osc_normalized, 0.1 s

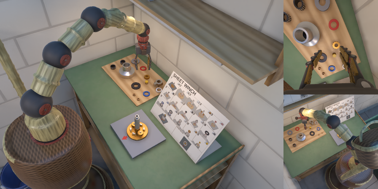R 706 288 117, -1 -1 -100, 94 -34 0, 68. Base. Camera 128 -777 1104, 33 61 -72, 88 -47 0

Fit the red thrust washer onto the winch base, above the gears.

[0.077, 0.134, -0.036, 0.000, 0.000, 0.000, -0.04, 0.000, 0.000, 0.000]
